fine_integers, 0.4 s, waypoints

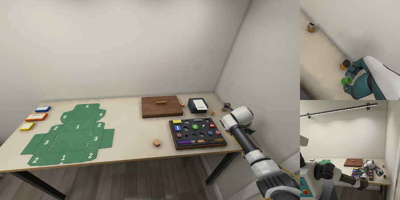R 381 -659 81, 0 0 -100, 6 -100 0, 17, tips 15 30 124, 24 62 125, 6 62 125, -10 41 57, -22 41 51. Base. Camera 74 -28 706, 75 -19 -63, -25 -97 0
38146,-65903,8104,31375,868,11,1681,1489,3049,12414,2364,6249,12529,573,6211,12494,-1004,4117,5684,-2157,4112,5138,0,0,0

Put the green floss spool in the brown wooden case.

40672,-57043,10283,31367,2679,11,203,1589,4246,12113,2264,5647,12328,580,5658,12294,-1000,4262,5586,-2109,4083,5145,6,-9,-1
